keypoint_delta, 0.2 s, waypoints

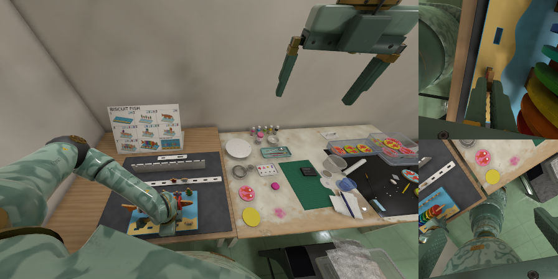R 200 128 249, 0 100 0, 96 0 -26, 110. L -144 649 155, 0 100 4, -9 -4 100, 7. Base. Camera 722, 0 71 70, 100 0 0

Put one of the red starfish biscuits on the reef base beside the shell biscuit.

R500500500 L501504500500501496500501505 B500500500
